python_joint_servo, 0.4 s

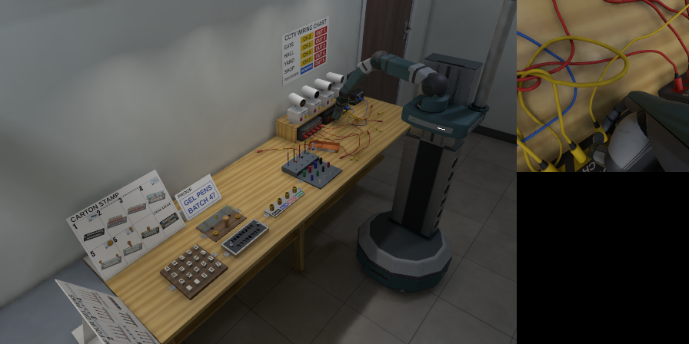R joints 104 80 64 13 -123, -136 -648 27, -64 -48 -61, 69 0 -72, 1, tips 21 35 106, 18 56 108, 7 45 63. Torso joints 778. Base. Camera 1756 622 1243, -54 -60 -59, -71 70 -6
arm.servo_j([1.811, 1.393, 1.117, 0.232, -2.147])
arm.gripper.move(0.001)
arm.move_thumb(0.021, 0.035, 0.106)
arm.move_index(0.018, 0.056, 0.108)
arm.move_middle(0.007, 0.045, 0.063)
torso.move(0.778)
base.move(0.000, 0.000, 0.000)

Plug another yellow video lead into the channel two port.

arm.servo_j([1.808, 1.400, 1.086, 0.247, -2.146])
arm.gripper.move(0.000)
arm.move_thumb(0.021, 0.051, 0.098)
arm.move_index(0.023, 0.039, 0.095)
